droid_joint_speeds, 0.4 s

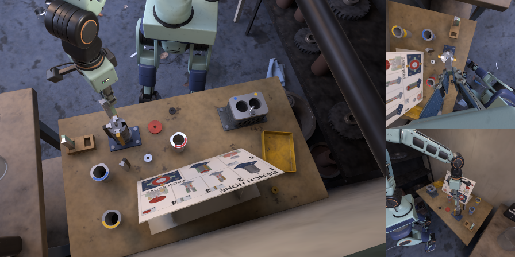R joints 7 12 -14 106 3 61 23, 441 -142 1109, 1 -1 -100, -70 -71 0, 11. Torso joints 403. Base. Camera 755 72 1765, -35 4 -94, -7 100 7

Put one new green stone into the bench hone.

[-0.19, 0.03, -0.02, 0.06, 0.00, -0.09, 0.88, 1.00, 0.000, 0.000, 0.000, 0.000]
